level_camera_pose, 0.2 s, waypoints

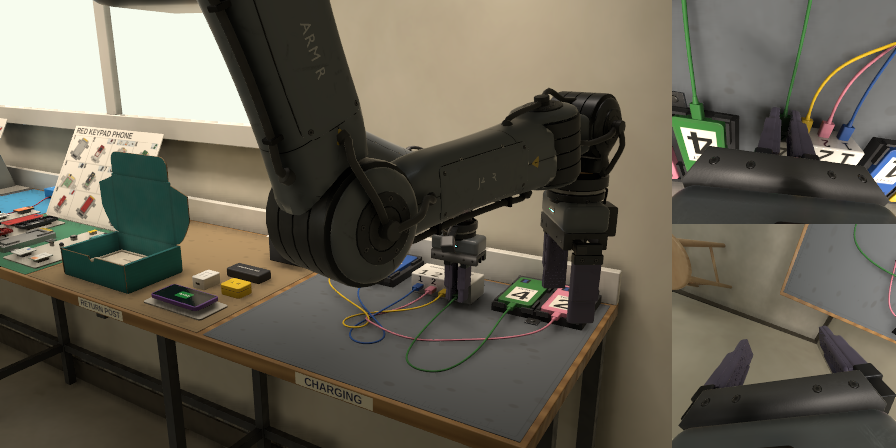R 274 312 720, 0 100 0, 4 0 100, 94. L 228 499 1169, 0 100 0, -82 0 57, 15. Base. Camera 526, -1 29 96, 100 3 0
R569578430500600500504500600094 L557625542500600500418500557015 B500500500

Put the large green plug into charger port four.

L557624542500600500418500557030
